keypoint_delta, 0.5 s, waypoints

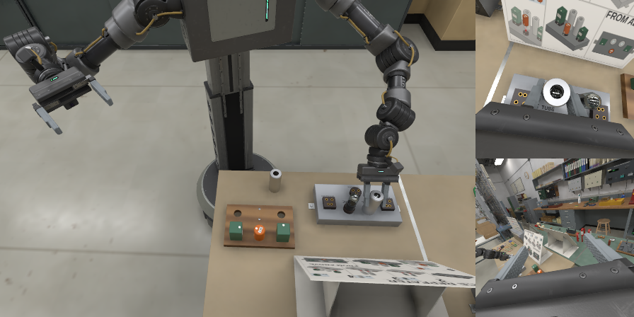R -352 449 486, 69 12 -71, -72 1 -69, 110. L 403 863 488, -3 76 -65, -100 0 5, 41. Camera 967, -3 79 62, 100 4 0

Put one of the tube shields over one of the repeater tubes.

R499500501500499500500499500 L500497501485500501515500500
